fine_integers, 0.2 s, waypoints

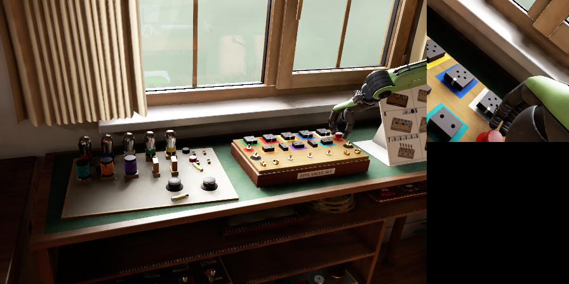R 396 -559 81, 0 2 -100, 16 -99 -2, 28, tips 15 25 124, 24 68 125, 6 68 125, -10 40 66. Base. Camera 1162 400 569, -28 -86 -43, -96 29 3
39579,-55888,8103,-31133,-2460,-12,2808,1548,2497,12405,2362,6829,12492,583,6782,12494,-988,4013,6620,0,0,0

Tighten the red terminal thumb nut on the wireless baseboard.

39672,-55762,8099,-31148,-4697,35,2872,1531,2493,12401,2409,6771,12489,583,6735,12482,-988,4013,6586,0,0,6
